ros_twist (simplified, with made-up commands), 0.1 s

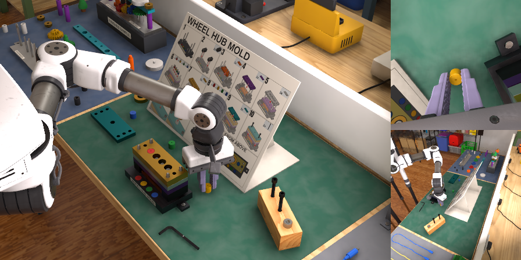R 659 -11 901, 1 0 -100, -96 27 -1, 17. Base. Camera 56 -748 1861, 47 61 -64, 79 -61 0

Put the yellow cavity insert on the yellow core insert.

twist: {linear: {x: -0.001, y: 0.000, z: 0.031}, angular: {x: 0.00, y: 0.00, z: 0.00}}
gripper: {position: 0.000}
cmd_vel: {linear: {x: 0.000, y: 0.000}, angular: {z: 0.00}}
